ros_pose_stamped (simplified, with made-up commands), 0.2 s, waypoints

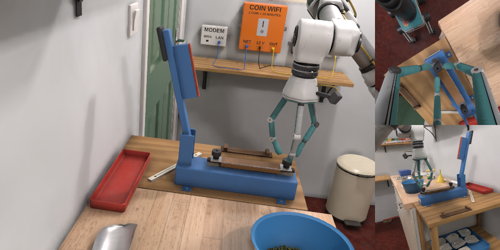R 413 146 114, 0 0 -100, 78 62 0, 34, tips 0 -23 199, 21 11 200, -21 11 200. Camera 439 1080 545, 23 -89 -39, -96 -28 8
pose: {position: {x: 0.4134, y: 0.1464, z: 0.1142}, orientation: {x: -0.436, y: -0.900, z: -0.001, w: 0.001}}
gripper: {position: 0.0341}
thumb: {thumb_x: 0.0000, thumb_y: -0.0234, thumb_z: 0.1994}
index: {index_x: 0.0205, index_y: 0.0114, index_z: 0.1998}
middle: {middle_x: -0.0206, middle_y: 0.0114, middle_z: 0.1998}

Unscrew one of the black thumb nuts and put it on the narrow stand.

pose: {position: {x: 0.4124, y: 0.1463, z: 0.1044}, orientation: {x: -0.435, y: -0.900, z: -0.001, w: 0.001}}
gripper: {position: 0.0318}
thumb: {thumb_x: 0.0000, thumb_y: -0.0214, thumb_z: 0.1994}
index: {index_x: 0.0185, index_y: 0.0114, index_z: 0.1998}
middle: {middle_x: -0.0186, middle_y: 0.0114, middle_z: 0.1998}
